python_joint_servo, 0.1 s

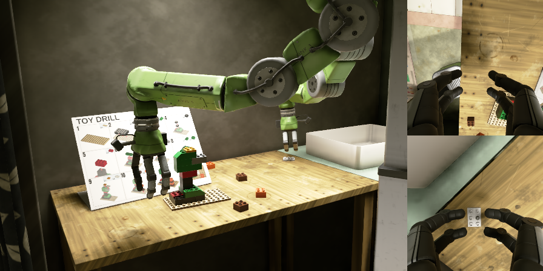R joints 39 16 17 55 139 110 -9, 420 -506 42, -10 -4 -99, -41 91 1, 31, tips 18 -23 130, 18 23 130, -18 22 131, -18 -22 131. L joints 17 -33 74 54 141 117 -76, 421 299 121, 0 0 -100, 94 -35 0, 48, tips 18 31 146, 18 -32 147, -18 -32 147, -18 32 146. Torso joints 838. Base. Camera -233 901 427, 61 -77 -20, -79 -62 -4
right.servo_j([0.688, 0.273, 0.300, 0.958, 2.425, 1.927, -0.165])
right.gripper.move(0.031)
right.move_thumb(0.018, -0.023, 0.130)
right.move_index(0.018, 0.023, 0.130)
right.move_middle(-0.018, 0.022, 0.131)
right.move_ring(-0.018, -0.022, 0.131)
left.servo_j([0.291, -0.568, 1.289, 0.941, 2.453, 2.047, -1.334])
left.gripper.move(0.048)
left.move_thumb(0.018, 0.031, 0.146)
left.move_index(0.018, -0.032, 0.147)
left.move_middle(-0.018, -0.032, 0.147)
left.move_ring(-0.018, 0.032, 0.146)
torso.move(0.838)
base.move(0.000, 0.000, 0.000)

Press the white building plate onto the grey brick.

right.servo_j([0.687, 0.277, 0.298, 0.955, 2.425, 1.926, -0.164])
right.move_thumb(0.018, -0.023, 0.131)
right.move_index(0.018, 0.024, 0.130)
right.move_middle(-0.018, 0.023, 0.131)
right.move_ring(-0.018, -0.023, 0.131)
left.move_middle(-0.018, -0.031, 0.146)
